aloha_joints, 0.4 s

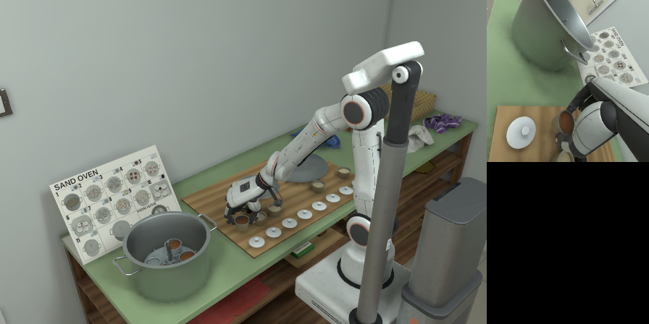R joints -5 5 137 77 21 -134, 530 107 70, 19 -16 -97, 62 79 0, 27, tips 22 33 176, 22 100 178, 9 64 89, -15 61 79, -31 59 72. Torso joints 470. Base. Camera -504 925 1110, 67 -54 -51, -64 -77 -2
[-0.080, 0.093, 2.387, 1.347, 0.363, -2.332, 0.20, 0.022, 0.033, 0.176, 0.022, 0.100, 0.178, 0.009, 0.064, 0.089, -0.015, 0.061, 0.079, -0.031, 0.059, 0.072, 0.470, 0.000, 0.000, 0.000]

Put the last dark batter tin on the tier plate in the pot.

[-0.115, -0.025, 2.330, 0.873, 0.438, -1.873, 0.09, 0.022, 0.044, 0.175, 0.023, 0.089, 0.176, 0.009, 0.064, 0.088, -0.015, 0.062, 0.079, -0.031, 0.059, 0.072, 0.470, 0.000, 0.000, 0.000]
